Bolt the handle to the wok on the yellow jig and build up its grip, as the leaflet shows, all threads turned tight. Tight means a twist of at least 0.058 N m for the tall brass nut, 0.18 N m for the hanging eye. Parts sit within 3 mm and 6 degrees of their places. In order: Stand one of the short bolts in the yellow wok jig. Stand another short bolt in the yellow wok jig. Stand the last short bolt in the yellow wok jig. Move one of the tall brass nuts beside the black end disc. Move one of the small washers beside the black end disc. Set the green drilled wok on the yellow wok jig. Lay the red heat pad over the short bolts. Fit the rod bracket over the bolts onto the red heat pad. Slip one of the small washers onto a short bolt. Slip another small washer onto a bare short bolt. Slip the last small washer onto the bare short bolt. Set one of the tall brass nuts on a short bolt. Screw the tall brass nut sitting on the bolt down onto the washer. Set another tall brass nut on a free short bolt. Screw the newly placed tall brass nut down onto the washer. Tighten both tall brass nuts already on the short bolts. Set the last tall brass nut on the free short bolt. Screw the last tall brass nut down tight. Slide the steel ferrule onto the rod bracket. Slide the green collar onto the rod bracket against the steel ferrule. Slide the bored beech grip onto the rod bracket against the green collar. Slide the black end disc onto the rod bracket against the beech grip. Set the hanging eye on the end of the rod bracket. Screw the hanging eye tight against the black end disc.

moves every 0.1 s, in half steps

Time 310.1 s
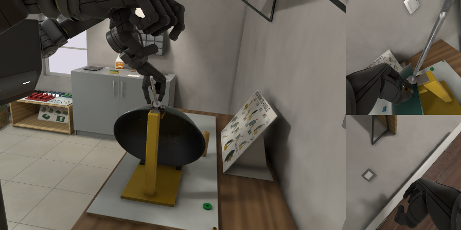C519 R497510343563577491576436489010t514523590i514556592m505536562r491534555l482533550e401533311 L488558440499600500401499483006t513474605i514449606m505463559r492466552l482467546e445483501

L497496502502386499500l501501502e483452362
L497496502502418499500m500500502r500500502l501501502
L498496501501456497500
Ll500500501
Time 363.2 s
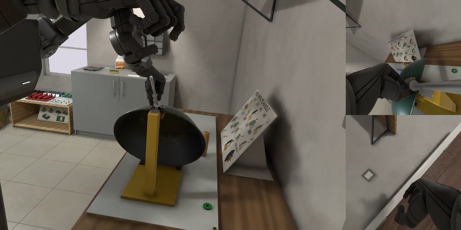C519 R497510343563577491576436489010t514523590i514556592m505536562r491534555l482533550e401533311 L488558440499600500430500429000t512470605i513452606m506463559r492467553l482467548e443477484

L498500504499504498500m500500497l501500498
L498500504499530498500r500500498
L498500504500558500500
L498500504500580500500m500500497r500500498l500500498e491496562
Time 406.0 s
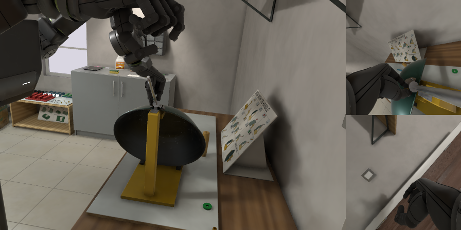C519 R497510343563577491576436489010t514523590i514556592m505536562r491534555l482533550e401533311 L488558440500600500430500429000t513470605i514453606m506464562r491466556l482467550e443477483

Lt501489496i502511496m500500498r500500497l501499498
Lt501486495i502512495m500500497
Lm500500497
L498500504m500500497r500500498l500500498
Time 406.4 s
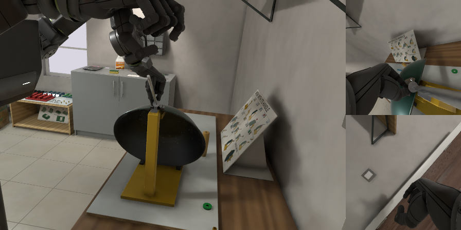C519 R497510342563577491576436489010t514523590i514556592m505536562r491534555l482533550e401533311 L488558440500600500430500429000t513467604i514456605m506464560r492466553l482466548e443477483

Lm500500497r500500498
L496502505500516500500r500500498l500500498
L496502505500544500500m500500497r500500498l500499498
L497502507500572500500t499498501i500501501m500500505r500500504l500501504e492494553
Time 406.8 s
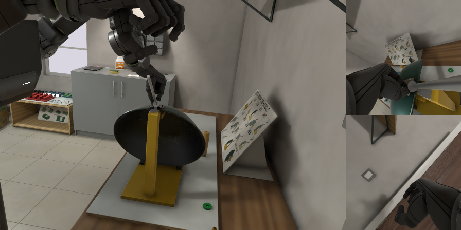C519 R497510342563577491576436489010t514523590i514556592m505536562r491534555l482533550e401533311 L489558439500600500424500435000t514465604i514457604m506464556r492466551l482466545e443477485

L497502507500586500500e497506579
L497500507500592500500t499500500i500500501e504524596
L496502505498594501500t499494497i501504498e515552613
L499500506497594499500t499490495i501509496m500500498r500500498l501499498e517570619
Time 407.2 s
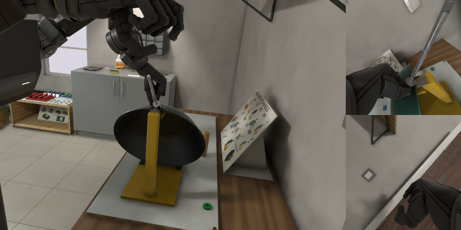C519 R497510342563577491576436489010t514523590i514556592m505536562r491534555l482533550e401533311 L488558439499600501401499488000t515466604i514458605m506464562r492466555l482467550e443479499

L499500506499592498500t499488495i502510495
L500498507499576498500i501507496m500500497
L497498507499548498500t498485496i502510496m500500497r500500498l500500498
Lt497486496r500500498
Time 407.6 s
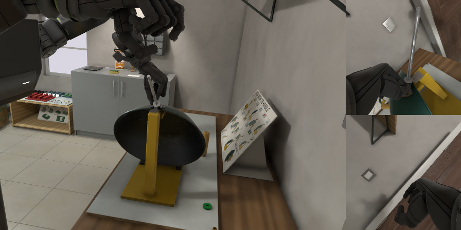C519 R497510342563577491576436489010t514523590i514556592m505536562r491534555l482533550e401533311 L488558439500600500404500527000t518463604i514458605m506464558r492466552l482467547e443487514

Lm500500497r500500498l500500498
Lr500500498l500499498
Lt496489496m500500497r500500498
Lt497491497i502510496l500500499
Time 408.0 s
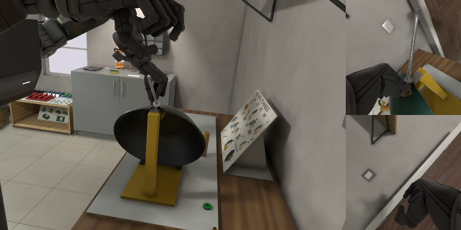C519 R497510342563577491576436489010t514523590i514556592m505536562r491534555l482533550e401533311 L488558440500600500404500528000t519462604i514459605m506464555r492466550l482466545e443488515

Lt499497499i501503499m500500501r500500501l500501500
L499500506500498500500t497504500i499496501m500500504r500500503l500500501
L499498506500496500500t495510500i498491501m500500505l500500501
L498498504500488500500t494511500i498489500m500500505r500499503l500500501
